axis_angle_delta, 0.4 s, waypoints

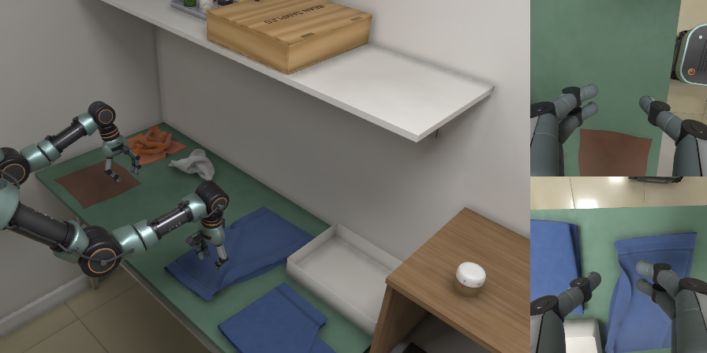R 589 -308 187, 0 5 -100, -11 99 5, 40, tips 0 -29 145, 12 28 147, -12 28 147. L 582 180 218, 15 -18 -97, -99 -8 -14, 47, tips 0 33 146, 12 -31 147, -12 -31 147. Base. Camera -13 -1192 1243, 55 61 -58, 76 -65 4

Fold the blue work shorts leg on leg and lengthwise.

right position: 0.1 0.0 -10.2; gripper: 4.0; thumb: 0.0 0.0 0.0; index: 0.0 0.1 0.0; middle: 0.0 0.0 0.0
left position: 0.0 0.0 -10.3; rotation: 0.02 1.00 -0.09 0.1; gripper: 4.8; thumb: 0.0 0.0 0.0; index: 0.0 -0.1 0.0; middle: 0.0 -0.1 0.0
base: 0.0 0.0 0.0
